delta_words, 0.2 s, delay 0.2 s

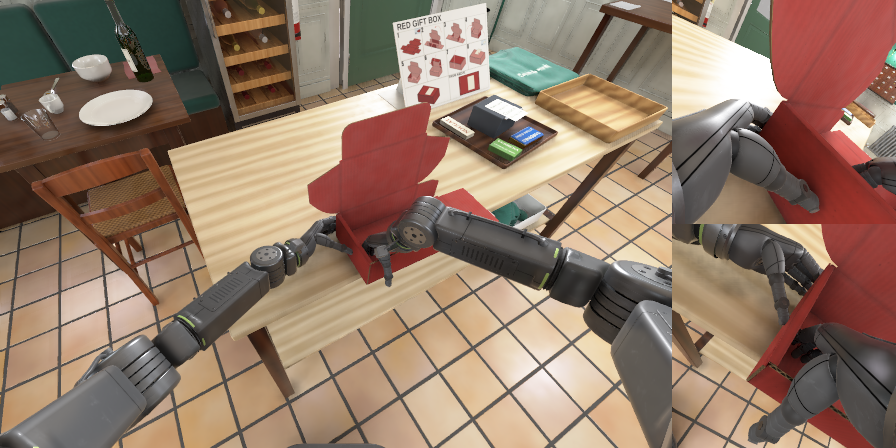R 88 604 370, -4 95 -31, -46 26 85, 81, tips 13 -10 103, 26 95 102, 3 90 106, -11 90 102, -23 87 86. L 25 593 452, 96 27 6, 6 0 -100, 81, tips 14 5 105, 18 -92 103, 3 -90 105, -11 -90 102, -24 -88 86. Base. Head 0 50. Camera 1417, 0 77 64, 100 0 0

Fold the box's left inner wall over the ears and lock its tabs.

R down 2 near 1 ccw 1 close 1t500499501i504493503m500500499r500500500l500501500 L right 3 up 1 away 1 ccw 1 close 13t506486502i499504502m500501500r500500500l500501500 B500500500
